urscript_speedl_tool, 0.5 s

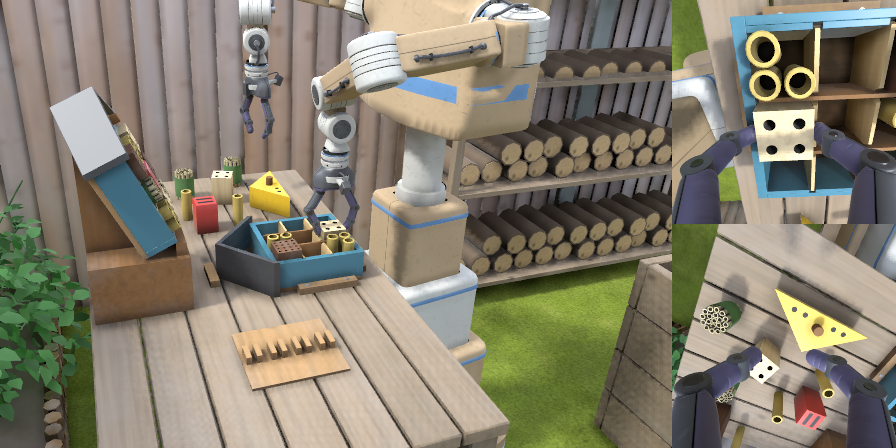R -187 523 1621, 0 100 1, 71 0 -70, 42, tips 0 -29 146, 0 29 146. L 16 627 1277, 0 100 -1, -94 -1 -35, 46, tips 0 33 146, 0 -30 146. Base. Camera 715, 2 44 90, 100 -4 0

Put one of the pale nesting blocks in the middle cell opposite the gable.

speedl(in_tool([0.000, 0.000, 0.000, 0.00, 0.00, 0.00]), a=5) # right
rq_move(171) # right
set_thumb([0.000, 0.000, 0.000]) # right
set_index([0.000, 0.000, 0.000]) # right
speedl(in_tool([-0.001, 0.001, 0.003, 0.01, 0.00, 0.00]), a=5) # left
rq_move(146) # left
set_thumb([0.000, 0.041, 0.008]) # left
set_index([0.000, -0.053, 0.012]) # left
set_base([0.000, 0.000, 0.000])
